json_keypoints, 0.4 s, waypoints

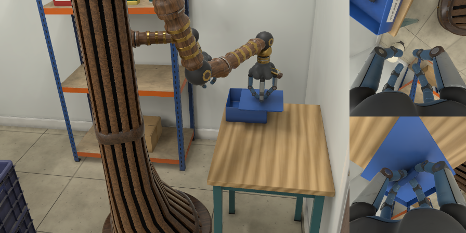R 592 33 138, 0 -1 -100, -90 43 -1, 14, tips 0 -15 178, 40 0 178, 0 19 178, -44 0 179. L 388 304 128, 27 6 -96, -57 -79 -21, 45, tips 0 32 179, 32 0 179, 0 -32 179, -32 0 179. Base. Camera -151 -1576 1054, 16 85 -50, 97 -22 -7
{"right": {"points": [591.4, 33.8, 257.5, 607.2, 25.5, 137.6, 576.2, 40.3, 137.4], "thumb": [0.0, -15.3, 178.2], "index": [39.7, 0.3, 178.2], "middle": [0.0, 18.6, 178.4], "ring": [-44.3, -0.2, 178.5]}, "left": {"points": [356.1, 296.9, 243.5, 369.8, 277.8, 121.4, 407.1, 329.2, 134.8], "thumb": [0.0, 32.2, 179.2], "index": [31.9, 0.2, 178.7], "middle": [0.2, -32.2, 178.9], "ring": [-32.3, 0.2, 178.6]}, "base": [0.0, 0.0, 0.000]}

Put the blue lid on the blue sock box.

{"right": {"points": [564.4, 107.3, 256.5, 575.4, 98.0, 137.0, 557.3, 106.4, 136.3], "thumb": [0.0, -4.3, 172.3], "index": [22.8, 0.3, 171.3], "middle": [-0.9, 1.8, 168.6], "ring": [-25.3, 0.0, 171.6]}, "left": {"points": [356.1, 297.4, 243.3, 369.8, 278.3, 121.3, 407.0, 329.7, 134.7], "thumb": [0.0, 32.3, 179.2], "index": [32.3, 0.2, 178.8], "middle": [0.2, -32.5, 179.0], "ring": [-32.6, 0.2, 178.7]}}
